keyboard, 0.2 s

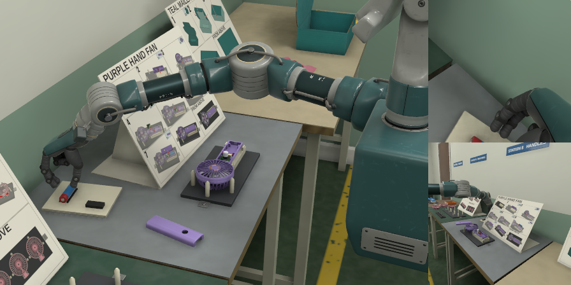R -327 732 1185, 0 100 -1, -98 0 18, 28, tips 15 26 124, 23 68 125, 6 69 125, -10 40 66, -21 39 60. Base. Camera 783, 1 47 88, 100 -1 0

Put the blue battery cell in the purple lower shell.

> f13
